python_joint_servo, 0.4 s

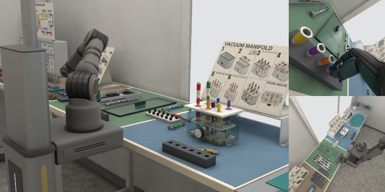R joints -37 51 42 89 -73 83 116, 332 361 62, -2 -25 -97, 96 -26 5, 4, tips 13 26 104, 13 49 105, 6 37 60. Torso joints 583. Base. Camera -653 -1241 553, 61 76 -23, 78 -63 0
arm.servo_j([-0.653, 0.897, 0.738, 1.557, -1.279, 1.457, 2.020])
arm.gripper.move(0.004)
arm.move_thumb(0.013, 0.026, 0.104)
arm.move_index(0.013, 0.049, 0.105)
arm.move_middle(0.006, 0.037, 0.060)
torso.move(0.583)
base.move(0.000, 0.000, 0.000)

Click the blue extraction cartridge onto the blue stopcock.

arm.servo_j([-0.639, 0.845, 0.758, 1.559, -1.247, 1.481, 1.982])
arm.gripper.move(0.000)
arm.move_thumb(0.015, 0.040, 0.100)
arm.move_index(0.015, 0.038, 0.101)
arm.move_middle(0.006, 0.037, 0.056)
